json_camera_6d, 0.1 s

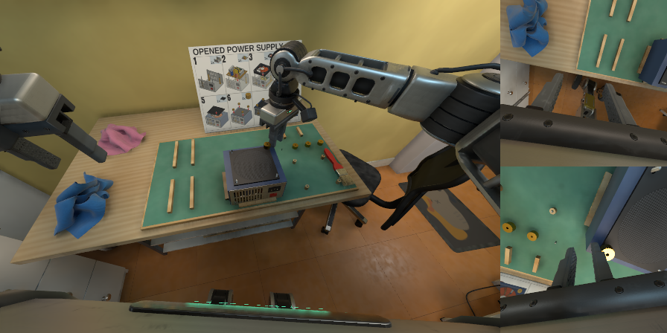R 78 -80 498, 0 62 78, -68 57 -46, 24. L -281 -15 266, -3 49 87, 98 -15 11, 61. Base. Head 3 51. Camera 458, 0 -63 -78
{"right": {"position": [0.078, -0.080, 0.498], "rotation": [0.731, 0.534, -0.425, -0.682, 0.571, -0.456], "gripper": 0.024}, "left": {"position": [-0.281, -0.015, 0.266], "rotation": [-0.186, -0.858, 0.478, 0.982, -0.149, 0.114], "gripper": 0.061}, "base": [0.000, 0.000, 0.000], "head": [0.046, 0.895]}

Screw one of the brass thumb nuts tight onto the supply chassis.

{"right": {"position": [0.081, -0.069, 0.489], "rotation": [0.733, 0.529, -0.428, -0.680, 0.571, -0.459], "gripper": 0.024}, "left": {"position": [-0.282, -0.015, 0.266], "rotation": [-0.186, -0.858, 0.478, 0.982, -0.150, 0.114], "gripper": 0.061}, "base": [0.000, 0.000, 0.000], "head": [0.045, 0.895]}
